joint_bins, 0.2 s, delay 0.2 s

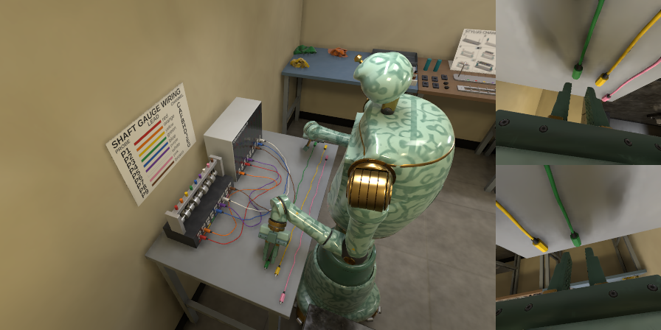R joints -7 21 -1 117 31 -137 141, 301 -447 48, 0 -64 -77, 100 -1 1, 23. L joints -6 -1 -10 118 11 -143 140, 294 323 47, -1 65 -76, -100 0 1, 23. Torso joints 424. Base. Camera 121 799 1014, 32 -65 -68, -92 -40 -5

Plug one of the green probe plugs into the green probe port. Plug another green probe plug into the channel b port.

125 134 122 119 123 144 129 53 130 131 125 115 125 138 132 53 128 128 128 128
